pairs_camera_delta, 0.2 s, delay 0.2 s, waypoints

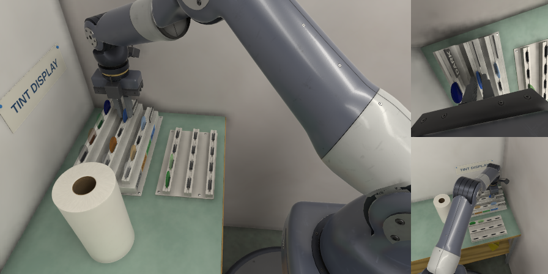R -218 -67 738, -2 71 70, 100 7 -3, 14. Base. Camera 563, 3 -71 -71

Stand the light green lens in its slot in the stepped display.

position x=+4 y=-14 z=-19 rotation rx=+0.0 ry=-0.3 rz=+0.1 grip=+9 | base forward=+1 left=+0 turn_left=+0.1
